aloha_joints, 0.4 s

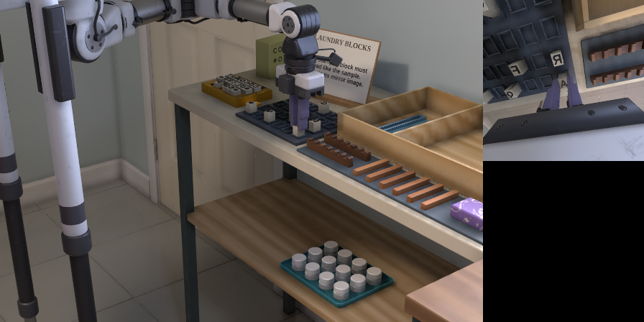R joints -21 90 89 111 89 90 95, 621 -264 41, -1 -1 -100, -8 -100 1, 15. Torso joints 626. Base. Camera -502 -1459 690, 57 71 -41, 77 -63 -2
[-0.372, 1.574, 1.554, 1.944, 1.553, 1.578, 1.650, 0.14, 0.626, 0.000, 0.000, 0.000]

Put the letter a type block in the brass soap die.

[-0.379, 1.610, 1.506, 1.945, 1.501, 1.610, 1.654, 0.00, 0.626, 0.000, 0.000, 0.000]
